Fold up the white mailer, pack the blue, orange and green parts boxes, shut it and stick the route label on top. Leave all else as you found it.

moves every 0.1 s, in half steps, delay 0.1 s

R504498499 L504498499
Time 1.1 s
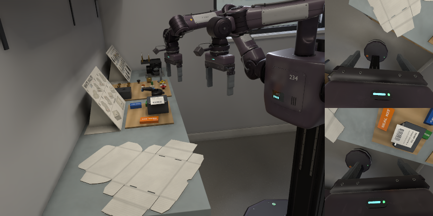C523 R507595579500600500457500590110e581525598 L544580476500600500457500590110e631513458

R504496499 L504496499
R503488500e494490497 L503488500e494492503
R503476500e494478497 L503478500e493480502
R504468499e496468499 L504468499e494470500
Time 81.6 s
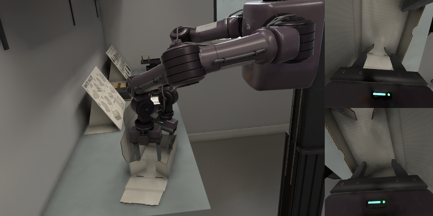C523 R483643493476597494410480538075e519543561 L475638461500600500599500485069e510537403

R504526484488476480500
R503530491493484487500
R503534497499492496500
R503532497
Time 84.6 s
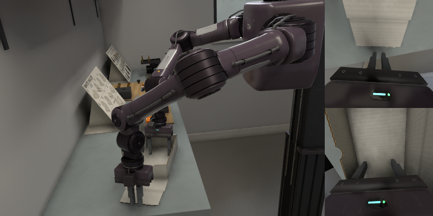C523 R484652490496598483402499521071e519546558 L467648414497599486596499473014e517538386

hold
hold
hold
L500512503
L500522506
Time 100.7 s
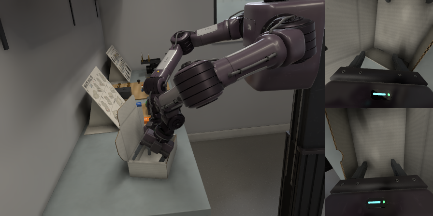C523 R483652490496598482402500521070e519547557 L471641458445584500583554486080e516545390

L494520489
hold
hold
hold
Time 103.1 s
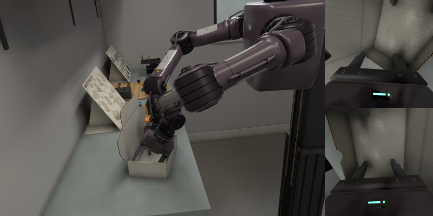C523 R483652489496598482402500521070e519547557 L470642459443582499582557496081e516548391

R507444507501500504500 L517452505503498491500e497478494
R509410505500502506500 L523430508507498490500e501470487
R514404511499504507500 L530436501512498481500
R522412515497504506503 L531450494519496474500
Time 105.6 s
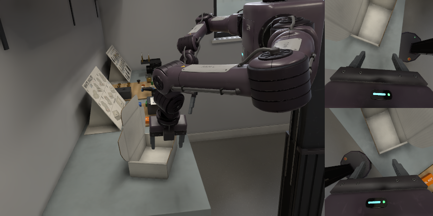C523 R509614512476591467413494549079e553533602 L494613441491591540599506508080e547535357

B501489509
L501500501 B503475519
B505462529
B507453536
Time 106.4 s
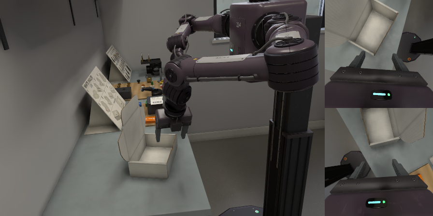C523 R502614527481591463406495534079e533533621 L497613455485591538597506524080e562535378

B503477518
L504500493 B502491508
hold
hold
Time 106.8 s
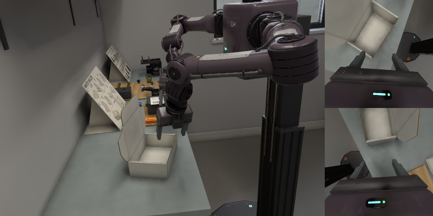C523 R498614530483591462405495530079e523533627 L498613458484591537596506528080e568535387

hold
hold
hold
hold
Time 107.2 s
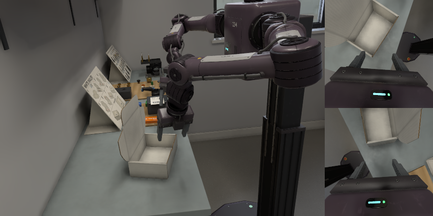C523 R499614529483591462405494530079e523533627 L498613457484591538596506528080e567535386

hold
hold
hold
R492500520503498500500 L497498483500506500500
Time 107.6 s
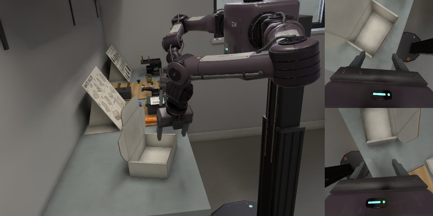C523 R499614530483591462405494530079e523533627 L498613457484591537596506528080e567535386

R480502547504496499503 L492498465500514500500
R467504569507492498500 L488498449500518500500
R459506586510490498500 L485500441500522500500
R457506591511490497500 L486500448500520500500
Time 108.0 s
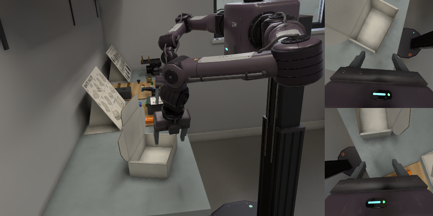C523 R493614541485593466403494525079e529532631 L496613448488591539598505517080e568535386

R457506591511492497504 L491500461499514499500
R457508591511492497500 L497498480
R457508591511490497500 L501498496500502500500
R457506591513490498500e501492501
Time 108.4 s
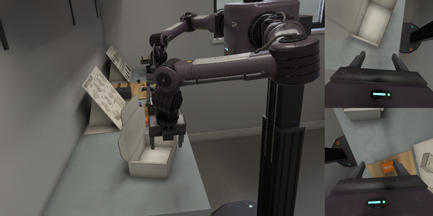C523 R483616562490596473402495517083e536532636 L494613441492591540600505509080e567534386

R457504591511490500500e500492500
R457506591510492498500e496494496
R457506591511492497503e486494492
R455504590513490498500
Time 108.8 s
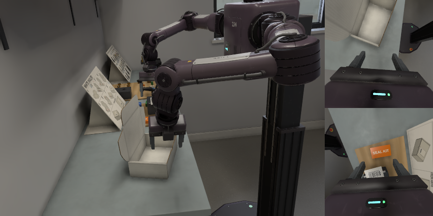C523 R472618582494598480401495510083e537530636 L494613441492591540600505508080e567534386

R457506591513490498500
R457506591513490498500
R457506591513492498500
R457504591513492498500
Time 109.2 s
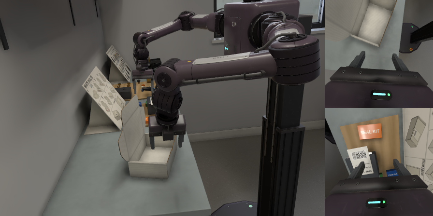C523 R462619603497599488400497501086e533530634 L494613441492591540600505508080e567534386

R455504590513490498500
R458504587511490497500e450494463
R461504581510492498500e450492460
R466500564510494501500e458502463
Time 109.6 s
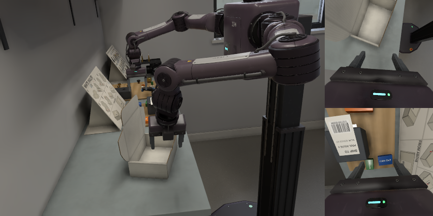C523 R452621623500600496400499494086e524529628 L493613441492591540600505508080e567534386

R478500546508494500500e465508464
R492500523
hold
hold
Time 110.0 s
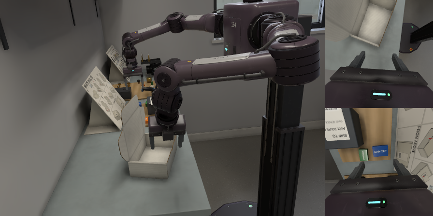C523 R447621632500600500400500491086e518530622 L493613441492591540600505508080e567534386

hold
hold
hold
L500500500
R503500497 L500500500
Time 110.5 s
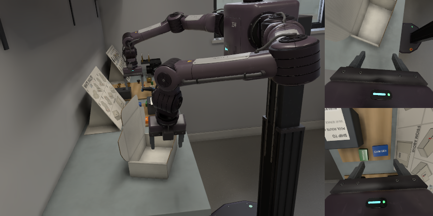C523 R447621632500600500400500491086e518529622 L494613441492591540600505508080e567534386

hold
L503500500
hold
hold
R496518490500498500503
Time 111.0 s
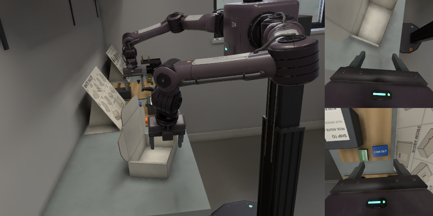C523 R447622631500600500400500491086e518530622 L493613441492591540600505508080e567534386

R491544483
R493564485
R497574494
R501568499
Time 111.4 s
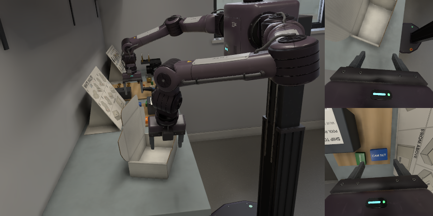C523 R445630629500600500401500490088e514534618 L493613441492591540600505508080e567534386

R504556499
R504544499
R504536499
R504528499
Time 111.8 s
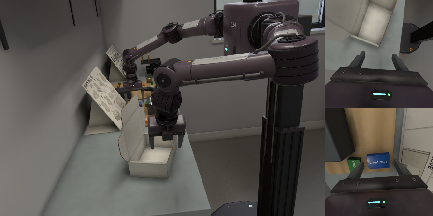C523 R445644629500600500401500490089e512542614 L493613441492591540600505508080e567534386

R504520499
R503510500
hold
hold
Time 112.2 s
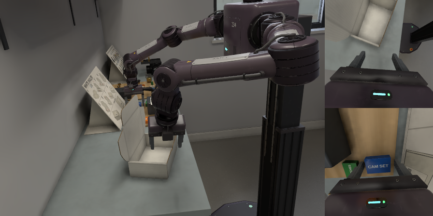C523 R445649629500600500401500490089e511546611 L493613441492591540600505508080e567534386

R504496499500498500466
hold
hold
hold
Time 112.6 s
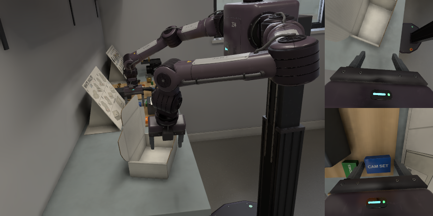C523 R445649629500600500401500489089e510546611 L493613441492591540600505508080e567534386

hold
hold
hold
hold
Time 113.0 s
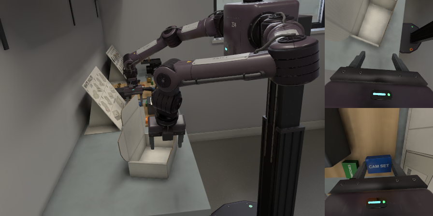C523 R445649629500600500401500489068e510546611 L493613441492591540600505508080e567534386

R504494499
R504480499
R504460499
R506436500
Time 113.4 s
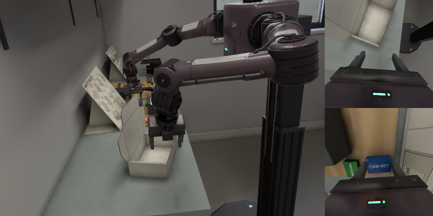C523 R445647629500600500401500489067e511545612 L493613441492591540600505508080e567534386

R507420498
R507418498
R506424497
R503438497500502500500
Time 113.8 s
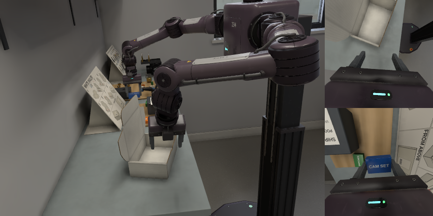C523 R445630629500600500401500489067e515535618 L493613441492591540600505508080e567534386

R503456497e500474497
R504478499500500500500e496486496
R503492500
hold
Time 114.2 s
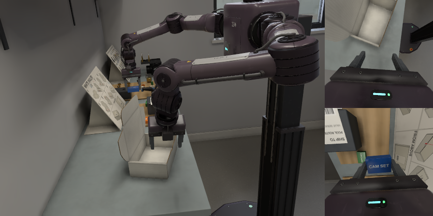C523 R445622629500600500401500490067e516530620 L493613441492591540600505508080e567534386

hold
R515498478
R530498454500502500500
R543496433500504500500
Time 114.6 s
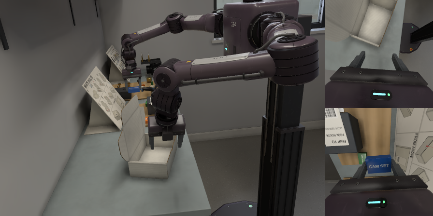C523 R447623626500600500401500490067e517530622 L493613441492591540600505508080e567534386

R552496417500504500500
R555496408500504500500
R553498410500506500500
R553498410499506499500e506498506
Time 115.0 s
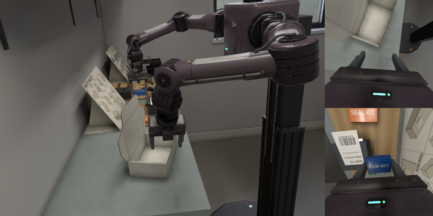C523 R458622608499600501400499493067e525530628 L493613441492591540600505508080e567534386

R555498411499504499500e500496500
R553498410499504499500e493500496
R555498411499504499500e487502490
R555498411500504500500e481500485
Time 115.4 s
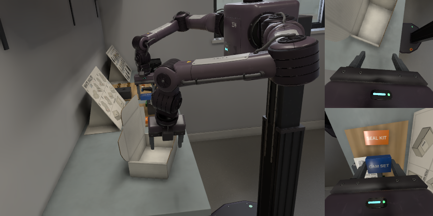C523 R469622587500600501400500497067e526529629 L493613441492591540600505508080e567535386

R553498410499506501500
R552498411
R553498413499504499500
R555500411499506499500e457488458 Le496500501
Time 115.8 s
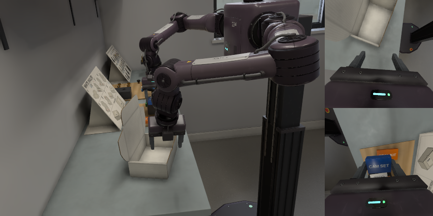C523 R481622568499600500400499501067e522530626 L493613441492591540600505508080e567534386

R552498411500506500500e452482449
R552496411500504500500e451482442
R555498411499504499500e452486434
R549498409499506499500e452492426
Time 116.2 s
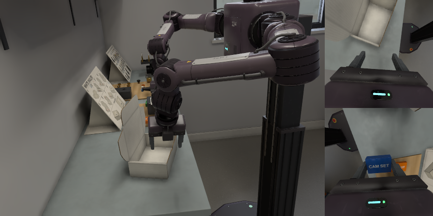C523 R493622547499600500400499505067e512527615 L493613441492591540600505508080e567534386

R541500409500506500500e453500419
R526498403500506500500e456486402
R509500401500508500500e461486399
R485500406500510500500e473498402
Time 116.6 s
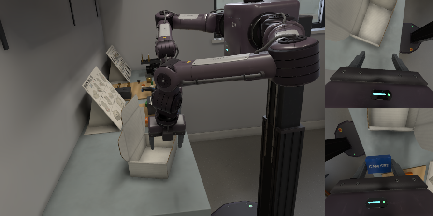C523 R500622526500600501400500510067e502525596 L493613441492591540600505508080e567535386

R467502410497510500500e481506415
R452500417497508500500
R448500427499508501500
R456502444499508501500e499496435
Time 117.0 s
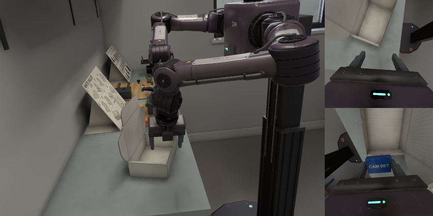C523 R491622506500600500401500517067e497525576 L493613441492591540600505508080e567534386

R468498461499506501500e503482445
R484498482
R497498497
hold
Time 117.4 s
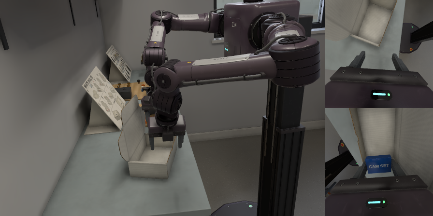C523 R485623498500600500402500521067e497523565 L493613441492591540600505508080e567535386

hold
hold
hold
R503498503
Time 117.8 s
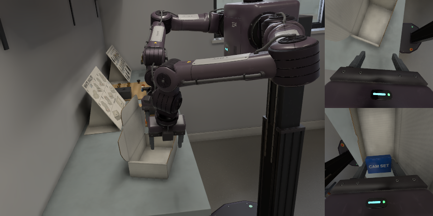C523 R485623498500600500402500520067e497523565 L493613441492591540600505508080e567534386

R501498504
R500498506
hold
hold
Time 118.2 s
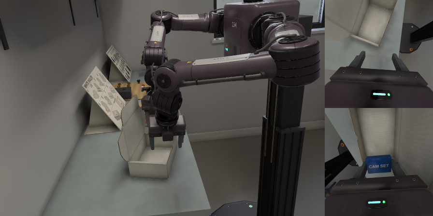C523 R485623498500600500402500521067e497523566 L493613441492591540600505508080e567534386

hold
R503522500
R503548500
R501566501
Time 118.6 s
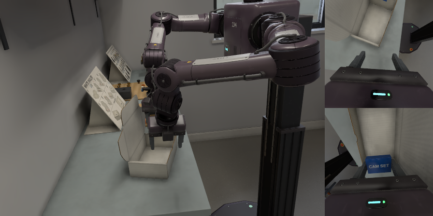C523 R485626498500600500402500520067e497525565 L493613441492591540600505508080e567534386

R500574503
R501572504
R503564503e504536482
R503550503e504526482
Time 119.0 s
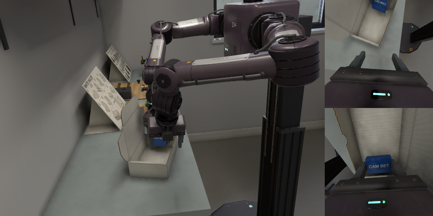C523 R485642498500600500402500520067e497534562 L493613441492591540600505508080e567534386

R503536503
R500526503
R501518501
R501508501
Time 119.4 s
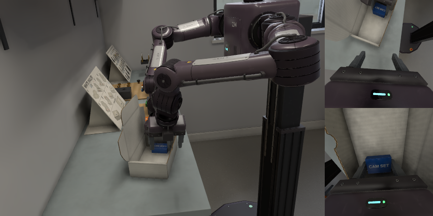C523 R485651498500600500402500520067e498539559 L493613441492591540600505508080e567534386

R503502503500500500512
hold
hold
hold
hold
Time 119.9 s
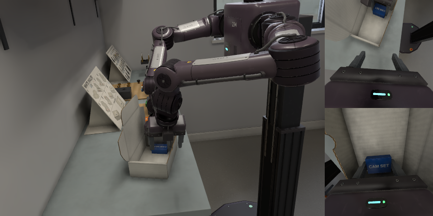C523 R485651498501600500402500520067e498540559 L493613441492591540600505508080e567534386

hold
hold
hold
hold
hold
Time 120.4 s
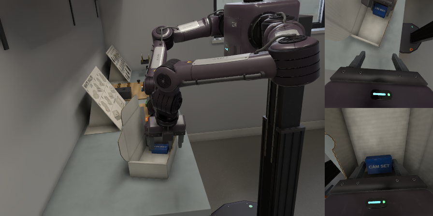C523 R485651498500600500402500520079e498540559 L493613441492591540600505508080e567534386

R500478503
R500454503
R501434501
R504422504
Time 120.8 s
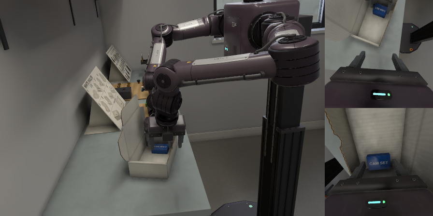C523 R485645498500600500402500520079e497537560 L493613441492591540600505508080e567534386

R504408504e497444514 Le492500500
R510404513500498500496
R530428538500496500500
R551458565500494500491
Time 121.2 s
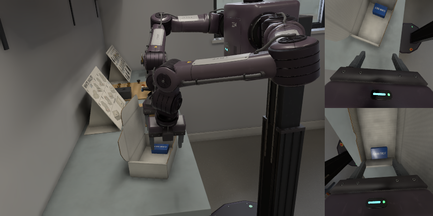C523 R487625500499600500402500519079e497526566 L493613441492591540600505508080e567534386

R561482584500494500500
R558494592501494499493e510490579
R544500598501494499500e517490580
R527500598500494500500e526492589
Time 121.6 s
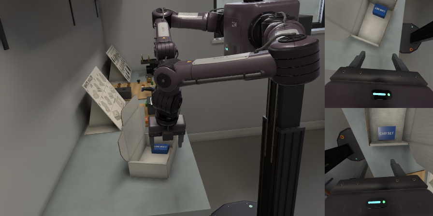C523 R499621519499600500401499515068e498521583 L493613441492591540600505508080e567534386

R509500603500494500500e534494594
R494500608501494499500
R481500606501494499500
R472500604
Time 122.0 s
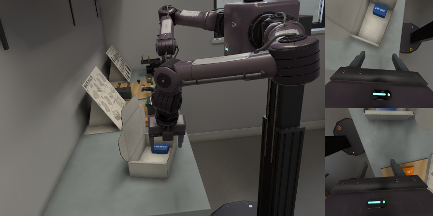C523 R499622542500600500401500510068e506520605 L493613441492591540600505508080e567534386

R467498601500496500500
R465500600e554500560
R465500600501496501500
R467498601
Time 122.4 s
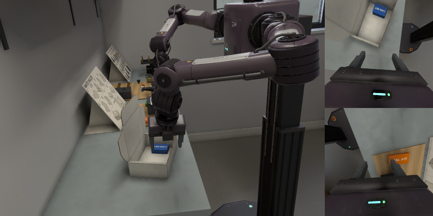C523 R491622564500600500400500507068e519520623 L493613441492591540600505508080e567534386

R468498600501496499500
R467498598e543520533
R465500600501496501500e540522528
R465500600e533508521
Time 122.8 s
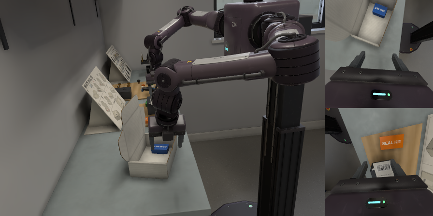C523 R483622586500600500400500504068e532524633 L493613441492591540600505508080e567534386

R465496600500496500500
R465496600
R468500600501496501500
R467500598501496501500
